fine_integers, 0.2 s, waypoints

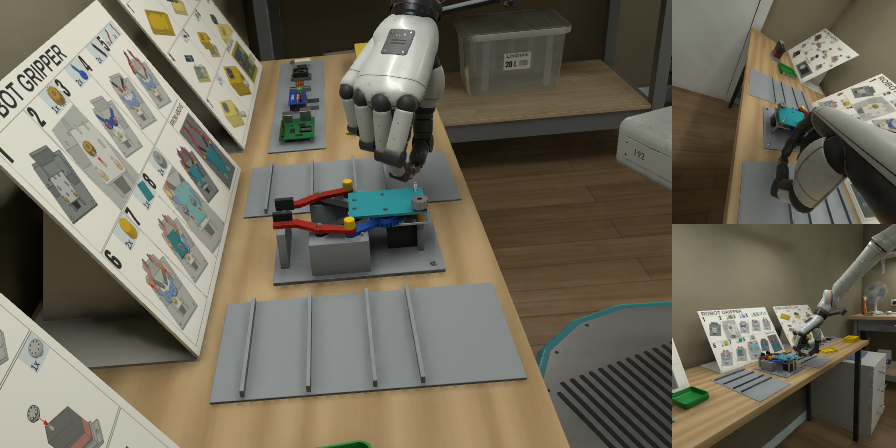R 551 -64 839, 3 2 -100, 75 66 4, 3, tips 25 48 154, 26 83 157, 9 63 92, -14 59 82, -31 59 74. Camera 914 695 1255, -28 -82 -50, -93 36 -9
55138,-6371,83931,12825,28482,511,332,2462,4820,15437,2583,8294,15712,943,6272,9161,-1449,5949,8194,-3081,5876,7437

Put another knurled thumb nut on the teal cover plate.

56647,-3221,86222,13567,28143,493,41,2509,5090,15335,2641,7931,15563,944,6255,9151,-1466,5930,8170,-3008,5831,7472
